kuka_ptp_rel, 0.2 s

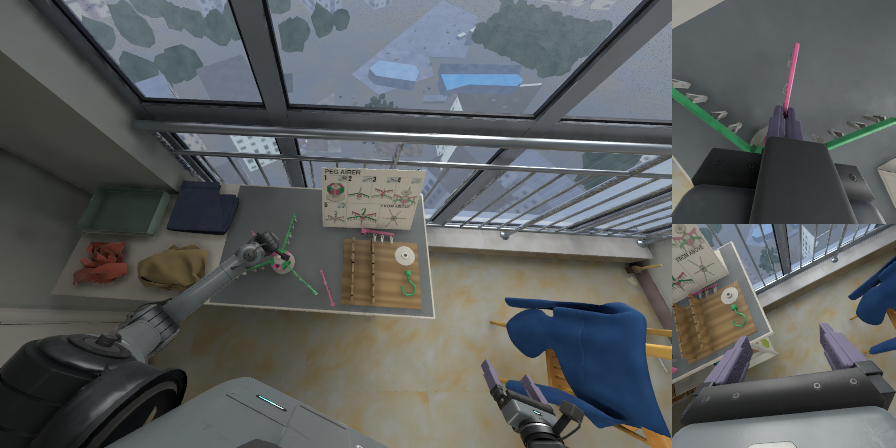R joints -44 6 50 127 -61 -24 -142, 257 -447 308, 68 4 -73, 3 -100 -3, 94. L joints -8 30 -20 85 -2 -69 99, 370 409 90, 14 39 -91, 94 -33 0, 5. Torso joints 659. Base. Head 22 67. Camera 214 22 1007, 36 15 -92, 37 -93 0

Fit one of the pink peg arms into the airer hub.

L: PTP_REL {A1 0.88, A2 -0.35, A3 -1.14, A4 -2.39, A5 0.78, A6 1.54, A7 -0.09}
L: GRIP(0.0)
